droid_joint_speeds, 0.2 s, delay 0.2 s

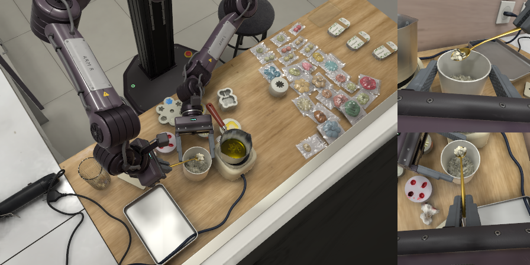R joints 113 48 -131 53 -65 53 -160, 608 -402 147, 14 47 -87, 98 -16 7, 6. L joints 50 -15 -88 53 27 -31 -128, 613 -299 79, 84 -51 -18, -51 -86 0, 84. Torso joints 610. Camera 854 -518 937, -32 29 -90, 60 80 4

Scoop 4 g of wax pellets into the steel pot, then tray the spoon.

[0.07, -0.21, -0.18, -0.30, -0.15, 0.46, -0.08, 1.00, 0.00, 0.00, 0.00, 0.00, 0.00, 0.00, 0.00, 0.27, 0.000]
